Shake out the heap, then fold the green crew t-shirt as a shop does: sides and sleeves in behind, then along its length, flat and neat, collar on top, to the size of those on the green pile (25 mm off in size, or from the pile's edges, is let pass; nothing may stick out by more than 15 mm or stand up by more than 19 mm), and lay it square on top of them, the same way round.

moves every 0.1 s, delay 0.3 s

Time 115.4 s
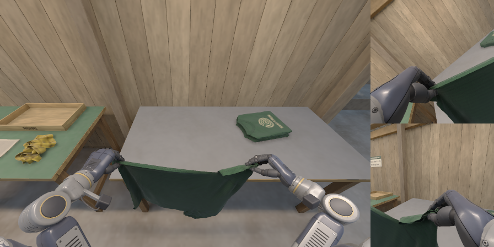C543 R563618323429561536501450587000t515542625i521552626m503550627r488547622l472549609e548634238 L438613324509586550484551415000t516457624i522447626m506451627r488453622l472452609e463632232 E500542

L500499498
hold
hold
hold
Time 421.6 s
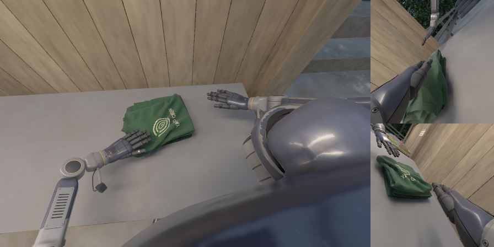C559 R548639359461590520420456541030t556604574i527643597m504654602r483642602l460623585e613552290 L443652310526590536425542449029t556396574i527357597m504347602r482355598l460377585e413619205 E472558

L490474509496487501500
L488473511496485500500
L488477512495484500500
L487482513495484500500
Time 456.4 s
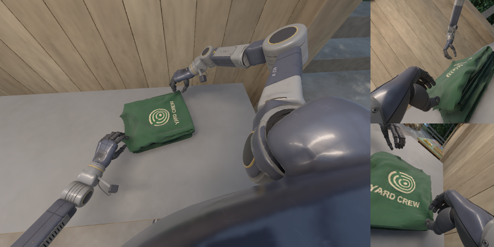C559 R493634389485599501401485503025t515527624i521566625m504566625r488567622l472568609e567550340 L433641316519571568479571432029t515476625i521431626m504431626r487431622l472429609e393597195 E472558

R503497461500507504500 L507499501487492506500
R502499461501507505500 L506500501487492506500e537528509
R502500461501506505500 L506500501487492506500e527522516
R502500461501506504500 L506501501487491506500e520518522
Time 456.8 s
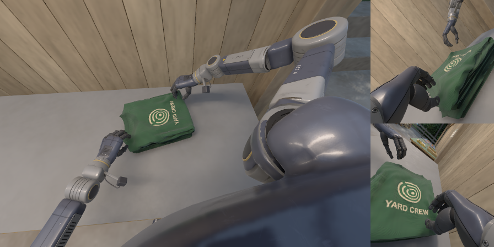C559 R494631374479598503403479513025t515527624i521566625m504566625r488567622l472568609e580543334 L435641317506583556483556419030t515476625i521431626m504431626r487431622l472428609e406609191 E472558

R502500460501506504500 L505501501487491506500e519517526
R502499460501506505500 L505501501487491505500e526518528
R502499461501507505500 L506502501487491504500
R501501461501507505500 L506502501487491504500
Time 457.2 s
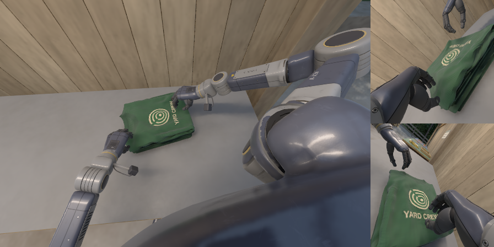C559 R495631357473596507407472523025t515527624i521566625m504566625r488567622l472568609e591545326 L437641317492592538491537408030t515476625i521431626m504431626r487431622l472428609e419619197 E472558

R499502462501507505500 L505504501487491503500
R496503466502506505500 L505507500488491503500
R494505471502506504500 L504509500490493502500
R494504478501505503500 L502511500495496501500
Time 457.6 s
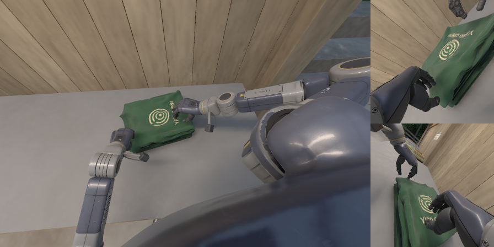C559 R495631340466593512412464532025t515527624i521566625m504566625r488567622l472568609e601554315 L439642317483597518502518402030t515476625i521431626m504431626r487431622l472428609e435627210 E472558

R494503484501503502500 L500513500499499501500
R496501491 L499509499
L499503499500500500500
R500500499 Li500500499
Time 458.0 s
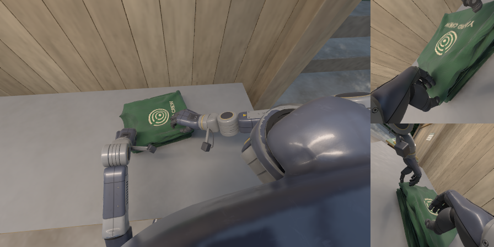C559 R493633330462591518417458538025t515527624i521566625m504566625r488567622l472568609e606569304 L440647317479598504511507401030t515476625i521431626m504431626r487431622l472428609e456629218 E472558

hold
hold
Li500499500
hold
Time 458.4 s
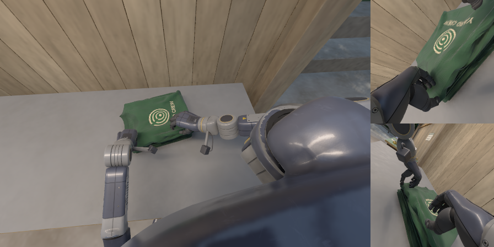C559 R492634328462591518418458538025t515527624i521566625m504566625r488567622l472568609e606571303 L440649317479598504510506401030t515476625i521431625m504431626r487431622l472428609e455629217 E472558

hold
hold
L499502498
L497505496501500500500
L497506497
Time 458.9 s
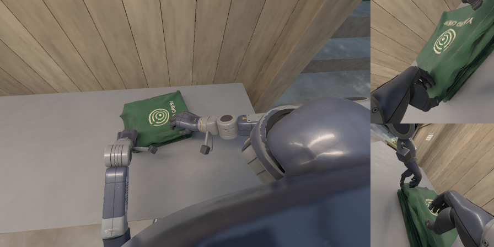C559 R492634328462591518418458538025t515527624i521566625m504566625r488567622l472568609e606571303 L440649317479598504510506401030t515476625i521431625m504431626r487431622l472428609e454629217 E472558

L498505498
L499504498
Li500500501
hold
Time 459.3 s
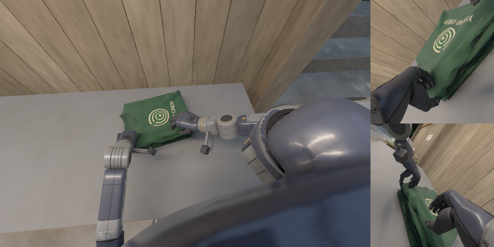C559 R492634328462591518418458538025t515527624i521566625m504566625r488567622l472568609e606571303 L439650317479598505510508401030t515476625i521431625m504431626r487431622l472428609e448629215 E472558

hold
hold
L498503498
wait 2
Lt500494500i500506500m500506500r500505500l500505500
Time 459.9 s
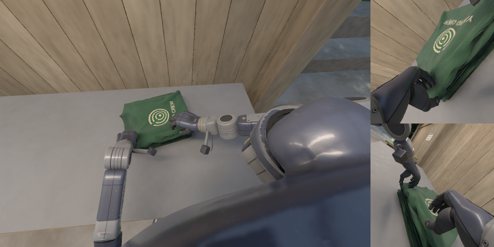C559 R492634329462591518418458538025t515527624i521566625m504566625r488567622l472568609e606571303 L439650317479598506510508401030t515476625i521431626m504431626r487431622l472428609e447629215 E472558

hold
Lt500494500i500506500m500506500r500505500l500505500
L499503498t500494499i500502499m500506499r500505500l500506500
Lt500494500m500506500r500505500l500506500
L498503497t500495500m500505500r500506500l500506500
Lt501495500m500505500r500506500l500506500
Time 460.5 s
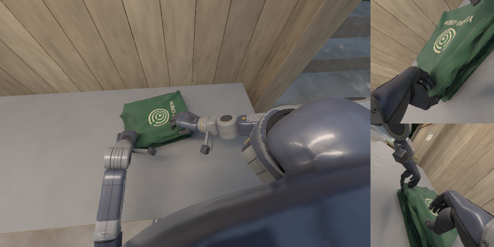C559 R492634329462591518418458538025t515527624i521566625m504566625r488567622l472568609e606571303 L439650317479598506510509401022t515472625i521433626m504437626r487435622l472433609e447629215 E472558

L499502498t501494500i500501500m500506500r500506500l500506500
Lt500494500m500506500r500506500l501506500
L499503498t500493499m500506499r500506500l501506500
Lt500492499m500507499r500506500l500506500
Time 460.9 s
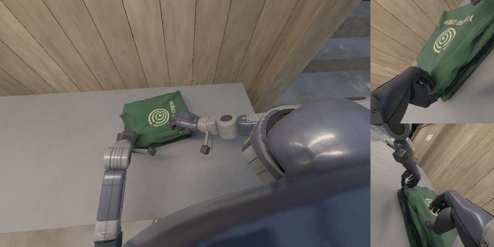C559 R492634329462591518418458538025t515527624i521566625m504566625r488567622l472568609e606571303 L439650317479598506510508401014t515467625i521432626m504443626r487442622l472441610e447629215 E472558

Lt501492499r500505500
Lt501492499
Lt502484494i500508498m500505497r500496499l501496499
Lt504470487i500516496m501509495r500496499
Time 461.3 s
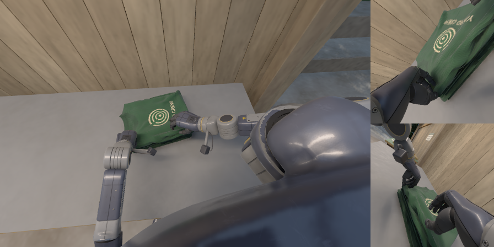C559 R492634329462591518418458538025t515527624i521566625m504566625r488567622l472568609e606571303 L439650317479598506510508401007t514462625i521432626m504449626r487450622l472449610e447629215 E472558

Lt506461477i500522492m502513492
Lt504466480i499518493
hold
Li499518494m503511494
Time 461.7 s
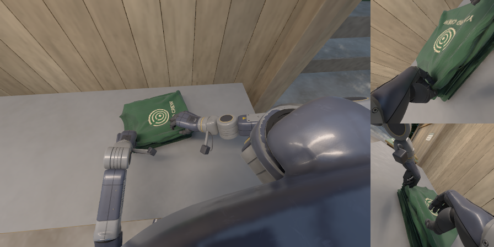C559 R492634329462591518418458538025t515527624i521566625m504566625r488567622l472568609e606571303 L439650317479598506510508401000t516455624i521436625m503448627r487449621l473448609e447629215 E472558

hold
L500503499
hold
L501503498
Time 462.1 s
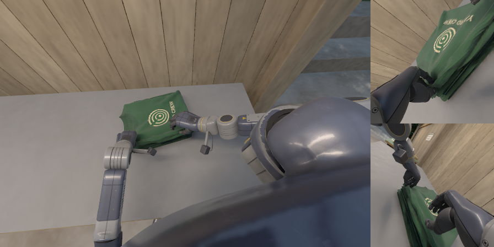C559 R492634329462591518418458538025t515527624i521566625m504566625r488567622l472568609e606571303 L439650317479598506510508401000t517451622i520436625m503451626r487449621l473446609e447629215 E472558

hold
hold
L501502499
hold
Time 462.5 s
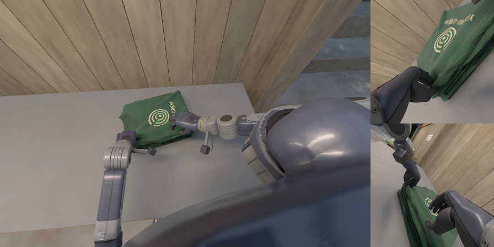C559 R492634329462591518418458538025t515527624i521566625m504566625r488567622l472568609e606571303 L439650317479598506510508401000t521451622i522436625m507453625r487449621l473446609e447629215 E472558

hold
hold
hold
hold
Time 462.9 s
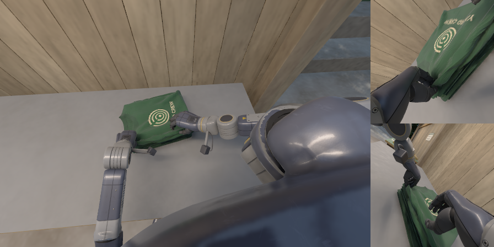C559 R492634329462591518418458538025t515527624i521566625m504566625r488567622l472568609e606571303 L439650317479598506510508401000t521451622i522436625m507453624r487449621l473446609e448629215 E472558

hold
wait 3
Lt500471482m499505497
hold
hold
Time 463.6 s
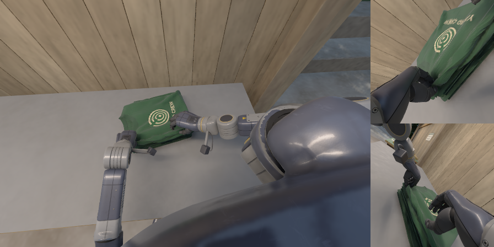C559 R492634329462591518418458538025t515527624i521566625m504566625r488567622l472568609e606571303 L439650317479598505510508401000t521451622i521436625m506457623r487449621l473446609e448629215 E472558

hold
Ll500501500
hold
hold
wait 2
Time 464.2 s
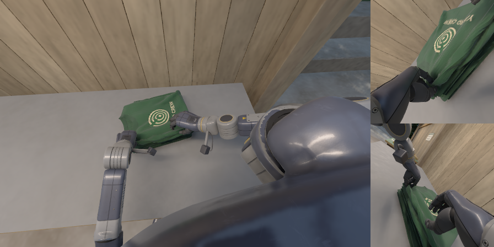C559 R492634329462591518418458538025t515527624i521566625m504566625r488567622l472568609e606571303 L439650317479598505510508401000t520450622i521436625m504458622r487449621l473447609e448629215 E472558

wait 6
L500498500500501500500e489500502
L501492502501502500500e484500505
L502485506502504499500i499519493e478499509
L502480509503506498500t501473483
L501481508504507498500t502476485
L500485506505509498500
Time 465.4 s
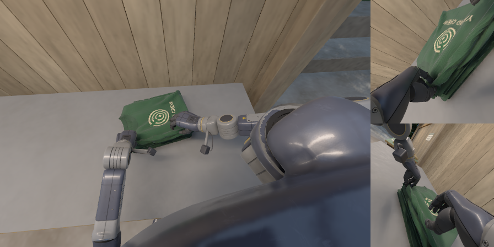C559 R492633329462591518418458538025t515527624i521566625m504566625r488567622l472568609e606571303 L439649317479598506509508401000t519448621i521435625m505460621r487449621l473447609e445629216 E472558

L501486506505510497500
L501488507505509497500
L500489507505509498500
L500491507504510498500
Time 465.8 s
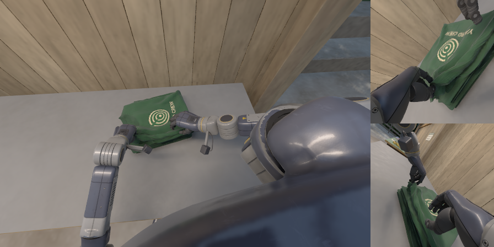C559 R493634328462591518418458538025t515527624i521566625m504566625r488567622l472568609e607571303 L440642321483598513498513401000t517445620i520433626m505461620r487449621l473447609e437628219 E472558

L500490507504510497500
L500490507505509497500
L500490507505509497500
L500489507504509496500
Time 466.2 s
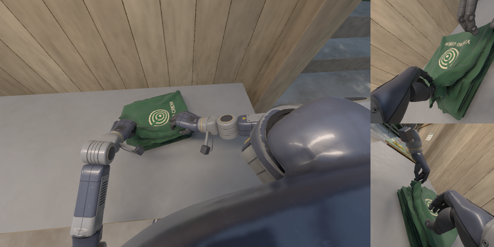C559 R492634328462591518418458538025t515527624i521566625m504566625r488567622l472568609e606571303 L441637325489597522485520403000t517445620i520433626m505461620r487449621l473447609e431627220 E472558

L500489507503509496500
L500490508503510496500
L500490508504510496500
L500489507504509496500e480490506
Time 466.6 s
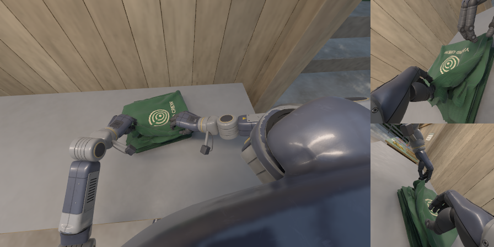C559 R492634328462591518418458538025t515527624i521566625m504566625r488567622l472568609e606571303 L441632329497596529472527408000t517445620i520433626m505461620r487449621l473447609e424625222 E472558

L500489507504509496500
L500490508504509496500
L501492507503509496500
L500492506503507497500
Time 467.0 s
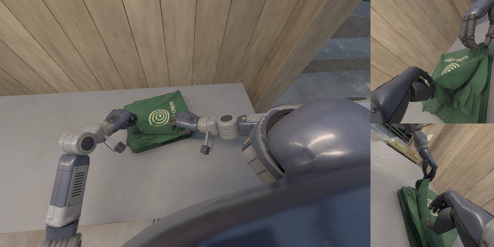C559 R492634328462591518418458538025t515527624i521566625m504566625r488567622l472568609e607571303 L442628333507594533461533414000t517445620i520433626m505461620r487449621l473447609e415621225 E472558

L500493504502505497500
L500495502502504498500
L500498501
hold
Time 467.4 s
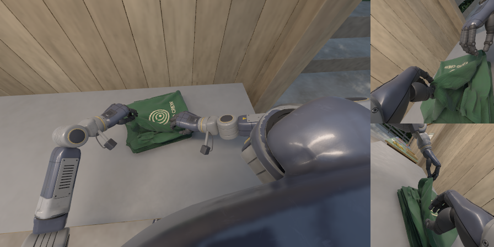C559 R493634328462591518418458538025t515527624i521566625m504566625r488567622l472568609e607571303 L442624337517592536452540422000t516445620i520433626m505461620r487449621l473447609e409617228 E472558

hold
hold
hold
hold
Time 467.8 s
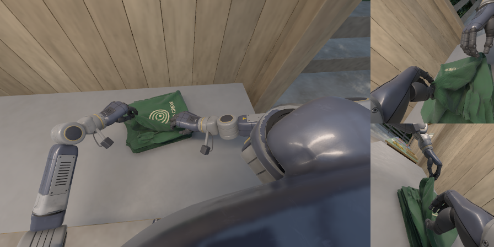C559 R493634328462591518418458538025t515527624i521566625m504566625r488567622l472568609e607571303 L442623338519591537450542424000t516445620i520433626m505461620r487449621l473447609e408616230 E472558

hold
R498499496500501500500 L500498500500501500500
R495499493500503499500 L501497502500502499500
R491500490500505498500 L501495505500503499500
R488500488501506498500 L502494507501503499500
R485499487501507498500 L502493509501504499500
R483499487501508497500 L503492509501505499500
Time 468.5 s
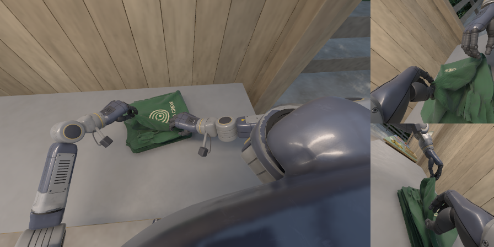C559 R491634327464591519418459541025t515527624i521566625m504566625r488567622l472568609e606572304 L443622339521591537449542425000t516445620i520433626m505461620r487449621l473447609e407616231 E472558

R481499488501509496500 L503492510501505499500
R481499489501509496500e467536515 L503493510501504498500
R481500492501509497500e464536511 L503493510501504498500
R480500494500509497500e462538505 L503493510502505499500
